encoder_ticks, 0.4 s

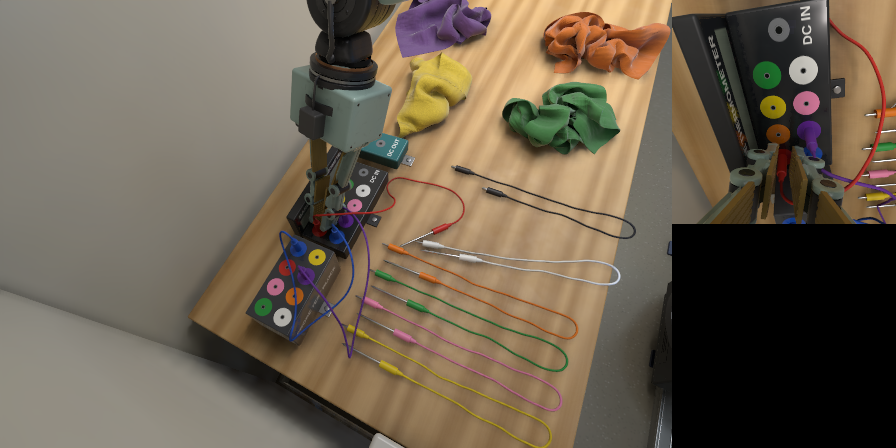R joints -15 70 50 -151 -53 104, 1070 416 65, 6 42 -91, -97 26 5, 16. Torso joints 183. Base. Camera 824 655 615, 34 -36 -87, -87 -47 -14
1877,2845,2622,333,1449,3231,16,183,0,0,2048

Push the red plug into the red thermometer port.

1878,2840,2620,329,1441,3235,16,183,0,0,2048
